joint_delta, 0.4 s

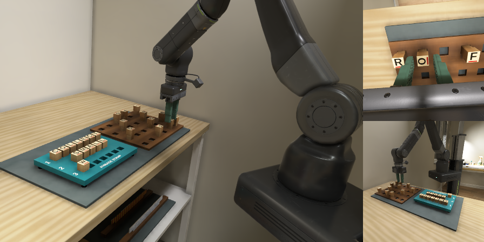R joints -17 49 87 0 45 -16, 565 82 58, 0 0 -100, -54 84 0, 33. Torso joints 470. Base. Camera -258 613 403, 77 -54 -34, -53 -84 13

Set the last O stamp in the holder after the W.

R500510505501481499467 B500500500
